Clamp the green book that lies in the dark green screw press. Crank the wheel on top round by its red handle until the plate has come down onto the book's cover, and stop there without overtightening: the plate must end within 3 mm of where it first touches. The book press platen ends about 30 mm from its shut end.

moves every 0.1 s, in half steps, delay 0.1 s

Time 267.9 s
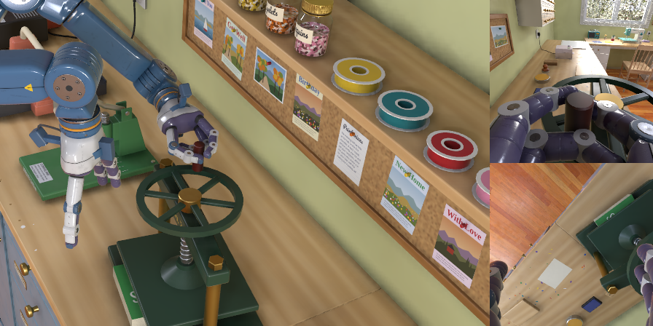C536 R460692482507600500523498597126t500425646i512574647m488574647e371652478 L505715550549517415413500450000t500513640i512497644m488525589e399660605

L558514431499498504500t500489494i500499501
L541514416t500493495
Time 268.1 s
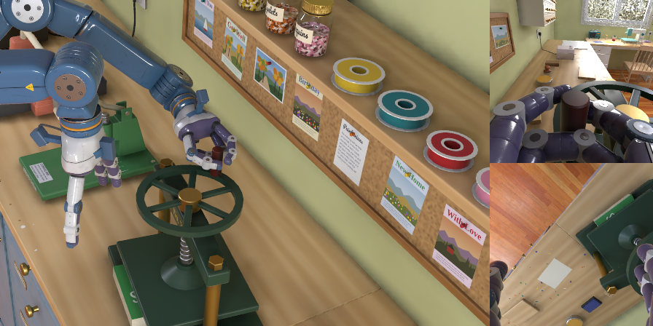C536 R460692482507600500523498597126t500425646i512574647m488574647e371652478 L512716545548518414413499451000t500508638i512493646m488524589e405664597

L526512409499498502500t500498496
L508510403t500502497
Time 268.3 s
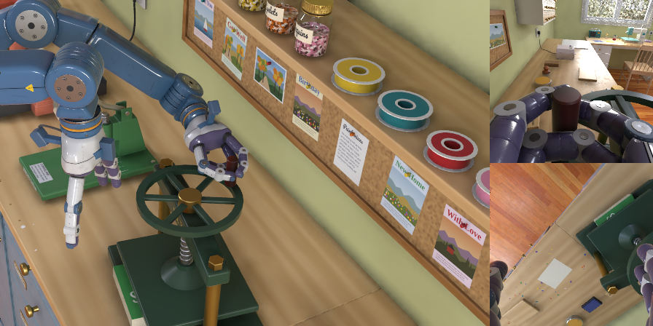C536 R460692481506600500523498597126t500425646i512574647m488574647e371652478 L518716534549518415413499450000t500505636i512494646m488524590e410670586

L489508402499498502500t500505498
L470502404500498500500
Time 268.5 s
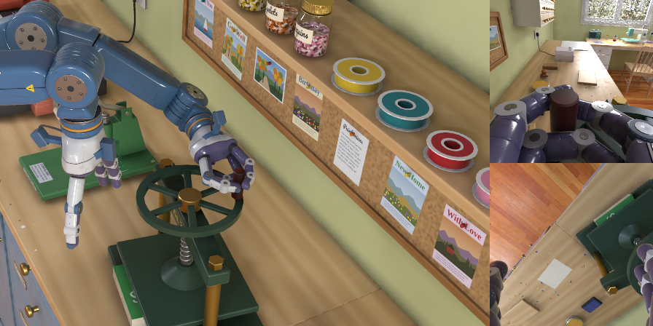C536 R460693482506600500523498597126t500425646i512574647m488574647e371652478 L519715525549518415413499450000t500508635i512494646m488524590e410670579

L452498411498500499500t500503506
L433498419498500499500t500501505
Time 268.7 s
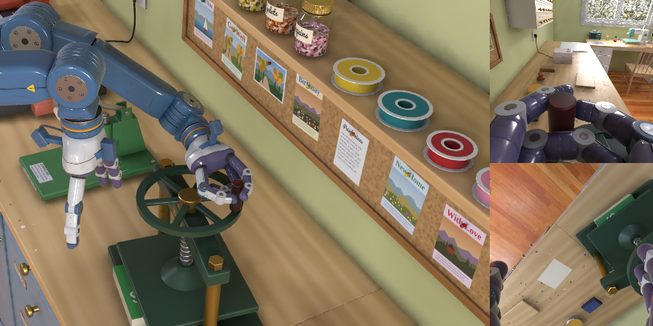C536 R460693482506600500523498597126t500425646i512574647m488574647e371652478 L517714518550518415414500450000t500510634i512493646m488524590e410669577

L420502434t500500504i500502498
L406498451t500500502i500507496
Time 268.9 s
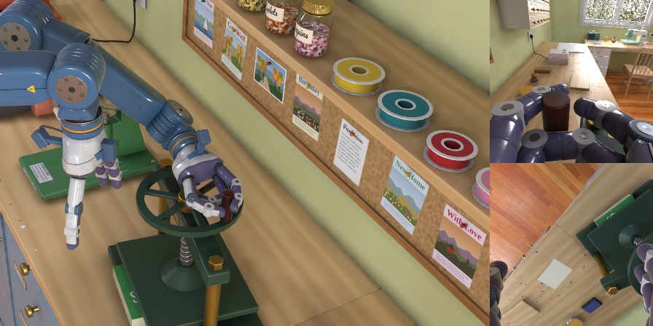C536 R461693481506600500523498597126t500425646i512574647m488574647e371652478 L511715510550517415414500450000t500511639i512489647m488524590e407665572

L399496474i500511494
L395496496i500516492
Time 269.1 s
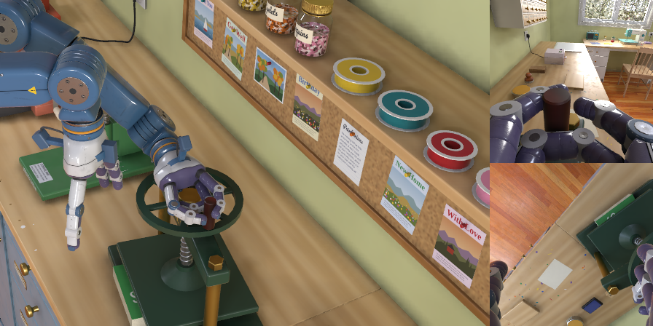C536 R461693481506600501523498597126t500425646i512574647m488574647e371652478 L500715506550517415414500449000t500511641i512489646m488524591e400656568

L395496516i500519491
L402496536i500519491
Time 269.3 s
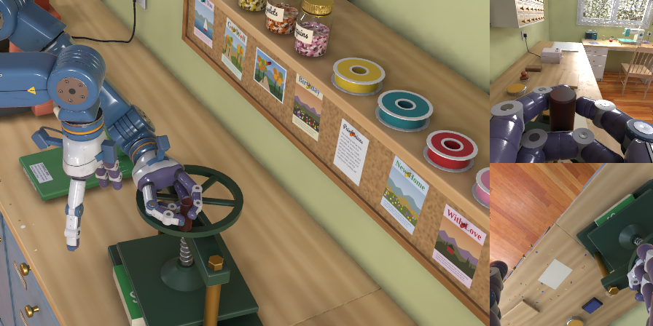C536 R460693481506600501523498597126t500425646i512574647m488574647e371652478 L493715506550517415414500449000t500511641i512493645m488524591e398653568

L410496555
L424496573i500509496
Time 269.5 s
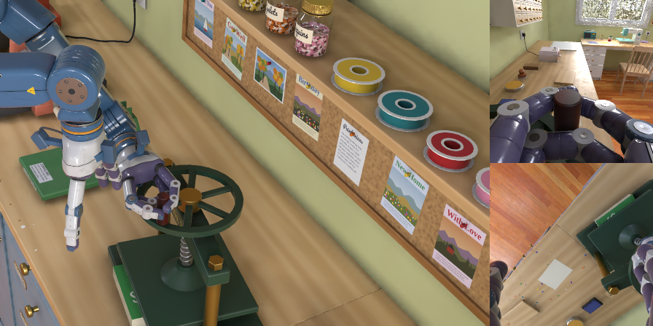C536 R460693481506600501523498597126t500425646i512574647m488574647e371652478 L485715510550518415414500449000t500511641i512500643m488524591e393648570

L439496587i500503499
L460496593i500497502
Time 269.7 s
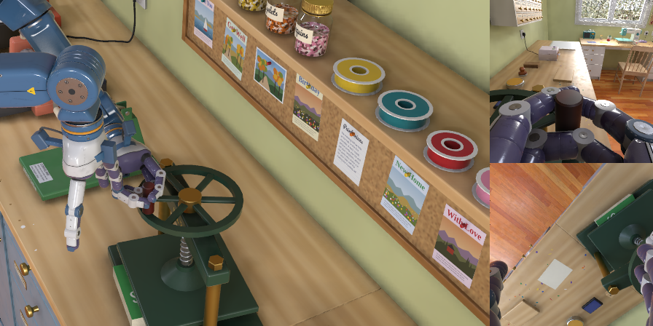C536 R461693481506600501523498597126t500425646i512574647m488574647e371652478 L479715517550517415414500449000t500511641i512499644m488524591e390645578

L476498597t500499498i500495501
L499498600t500497496i500496499
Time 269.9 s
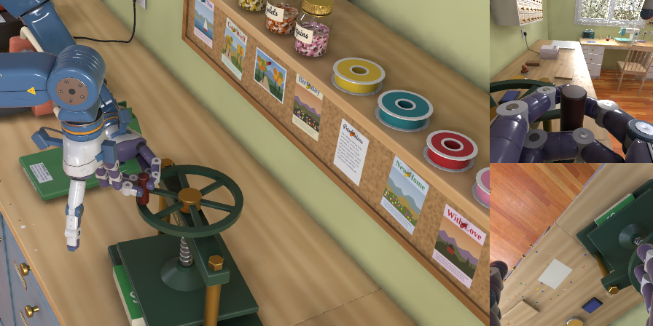C536 R460693481506600501523498597126t500425646i512574647m488574647e371652478 L476715528549517415414500450000t500518644i512492647m488524591e388645597

L522498600t500494496i500499497
L547498594500498500500i500503496
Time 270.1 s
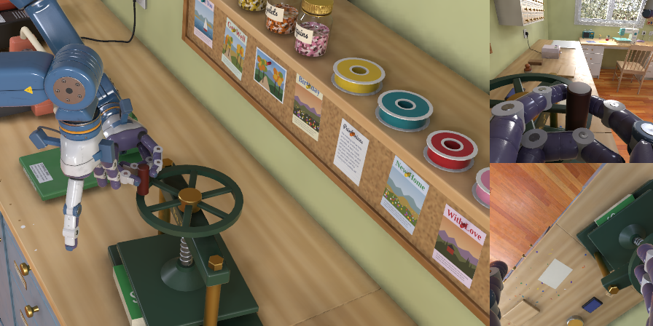C536 R460692481506600501523498597126t500425646i512574647m488574647e371652478 L477715535549517415413500450000t500524645i512491646m488524591e388647603

L570500583t500485495i500503499
L593500566i500502501
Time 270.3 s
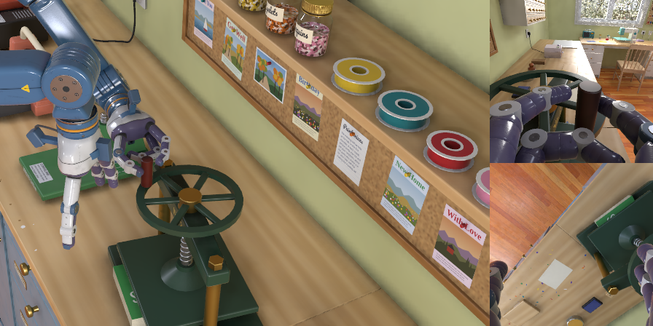C536 R459692481507600501523498597126t500425646i512574647m488574647e371652478 L480715543548518414413500451010t500536646i512493644m488524591e388651612

L610500546
L620506521t500470493
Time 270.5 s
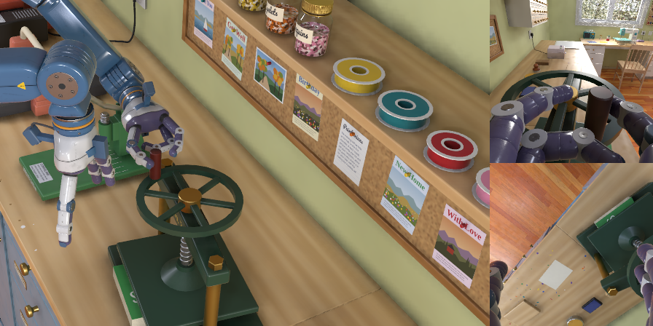C536 R458692482507600500523498597126t500425646i512574647m488574647e371652478 L488714549548517414413500451012t500539647i512494645m488524591e390655613

L610508504
L597506485
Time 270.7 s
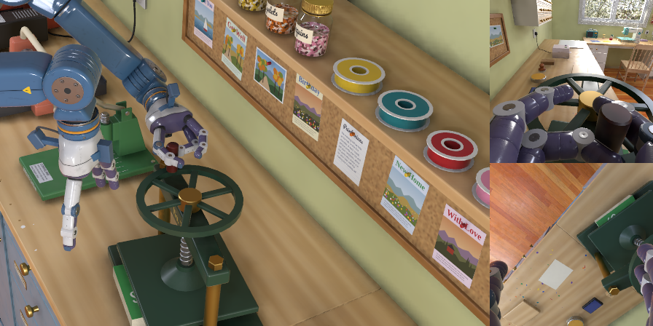C536 R460693480506600501524498597126t500425646i512574647m488574647e371652478 L500715549549518415413500451002t500529644i512494645m488524589e396658607

L580510461497498500500
L567518428498498506500
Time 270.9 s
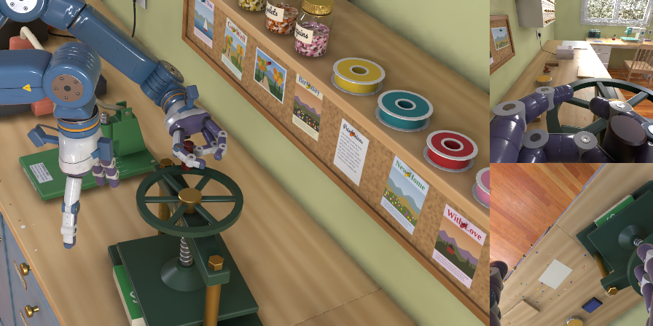C536 R459692482507600500523498597126t500425646i512574647m488574647e371652478 L508714549549517415413502450001t500526642i512494645m488521585e402662601

L554526396500498510500
R474560465 L540526367
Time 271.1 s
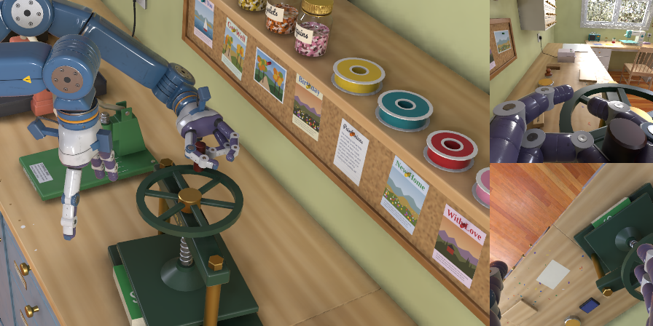C536 R459692486506600499522499597126t500425646i512574647m488574647e372652479 L514714546548515414413499451002t500524642i512494645m488516582e408669592

R473558457 L527524342
R474560452503502512500 L486526472502498507500
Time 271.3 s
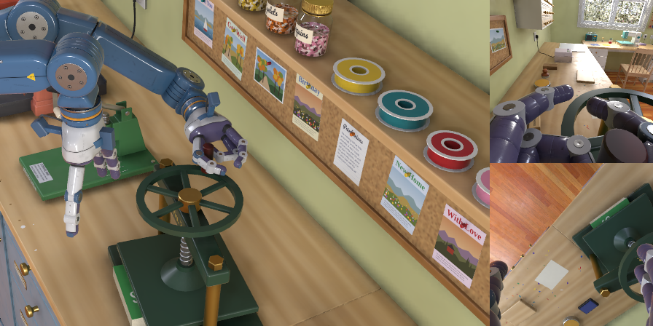C536 R460692487506600499523500597126t500425646i512574647m488574647e372652478 L517715541545516412411498454004t500522641i512494645m488505573e411673587

R468558446 L473524492502496507500
R456550452
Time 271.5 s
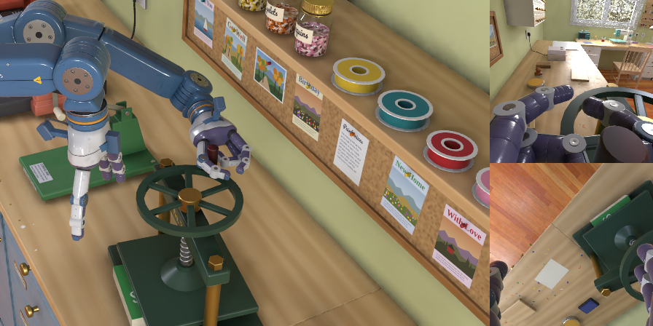C536 R462694482506600500523498597126t500425646i512574647m488574647e371651478 L517717544542518411410497457000t500519641i512494645m488511582e410673592

hold
R452542486500504513500 L480504470
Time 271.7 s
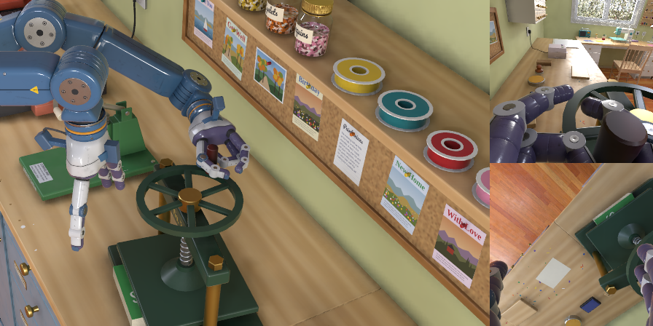C536 R462694483507600500522498597126t500425646i512574647m488574647e371651478 L516717544541518411410496457000t500518641i512494645m488511582e410673592

L483504469500488500500
L487506468
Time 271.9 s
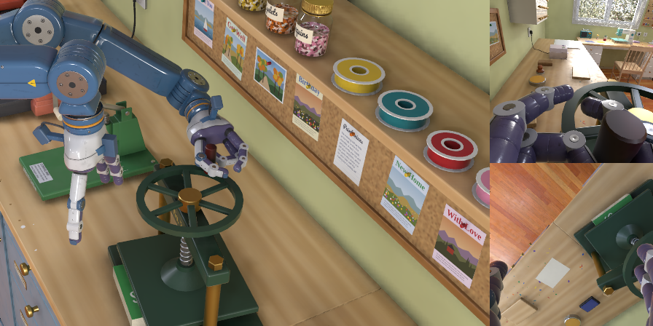C536 R460693484507600500523499597126t500425646i512574647m488574647e370650479 L516717544542517411410497456000t500518641i512494645m488511583e410672591

R461552473 L489506469
R461550475 L487506470
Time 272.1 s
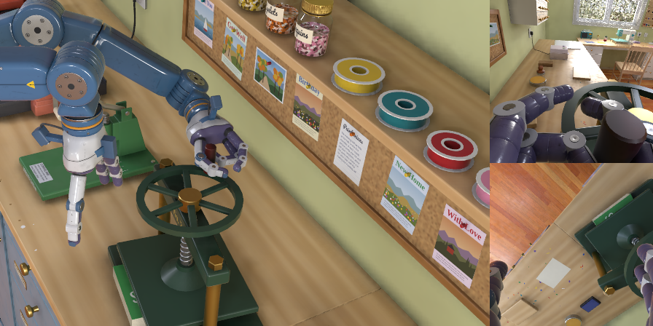C536 R461693483507600500523499597126t500425646i512574647m488574647e370650479 L516717544543517411410497456000t500518641i512494645m488511583e410672592

L488506473
L489506474
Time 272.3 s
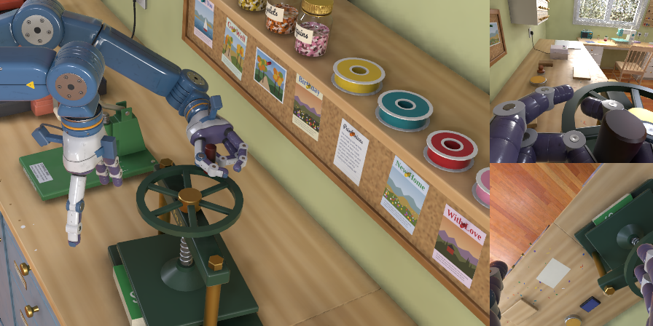C536 R460693483507600500523499597126t500425646i512574647m488574647e370650479 L516717544543517411410497456000t500518641i512494645m488511583e410672592

L488506476500492503500
L490506477
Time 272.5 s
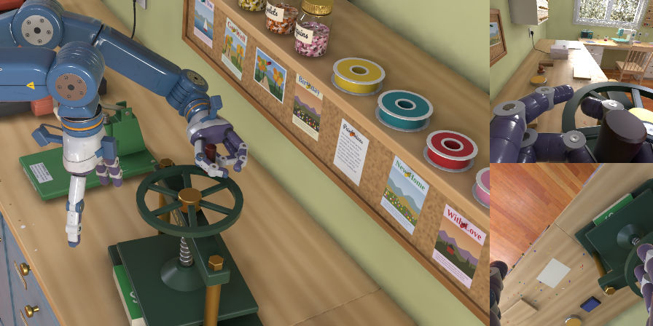C536 R460693483507600500523498597126t500425646i512574647m488574647e370650479 L516717544543517411410497456000t500518641i512494645m488511583e410672592

L490506480
hold
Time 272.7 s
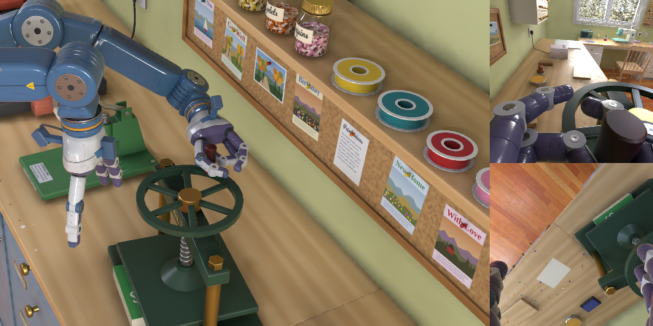C536 R460693483507600500523498597126t500425646i512574647m488574647e370650479 L516717544543518411410497456000t500518641i512494645m488512583e410673592

hold
L484500488500490500500
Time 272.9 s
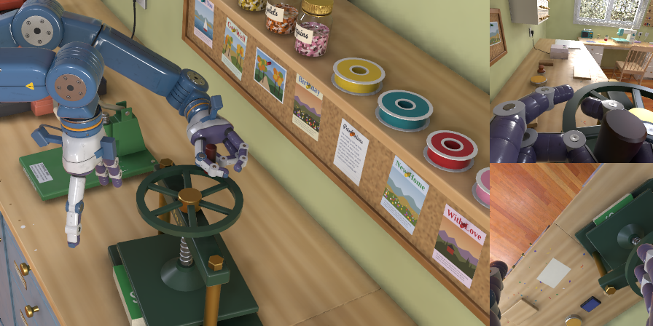C536 R460693483507600500523498597126t500425646i512574647m488574647e370651479 L516717544543518411410497456000t500518641i512494645m488512583e410673592

L477494497501488498500
L469486504501486496500
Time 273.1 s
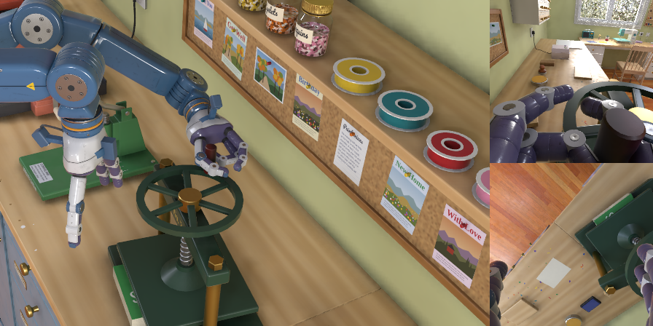C536 R461694483507600500523498597126t500425646i512574647m488574647e370651479 L515717546545517412411498454000t500517641i512494645m488514586e409670594

L464478508502486494500
L461472505502486494500
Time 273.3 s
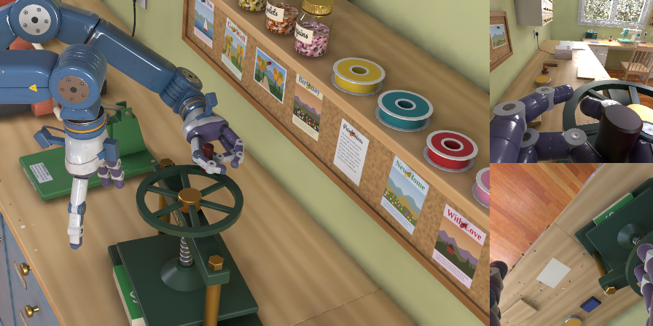C536 R461694483507600500523498597126t500425646i512574647m488574647e370651479 L513716548548517414413500452000t500518641i512494645m488516587e406667596

L462472501501486496500
L464474495501490498500
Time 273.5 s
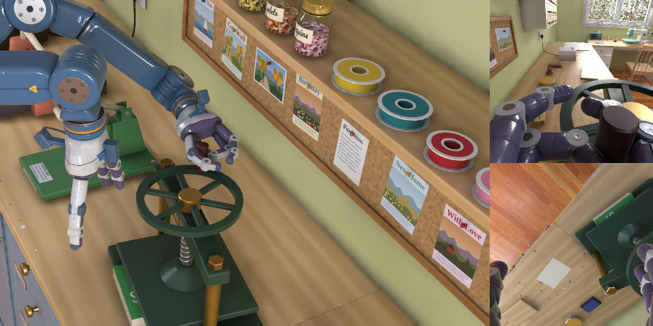C536 R461694482507600500523498597126t500425646i512574647m488574647e370651479 L511715549551516416414502448000t500518642i512494645m488517586e403663599

L470480490
L478482489
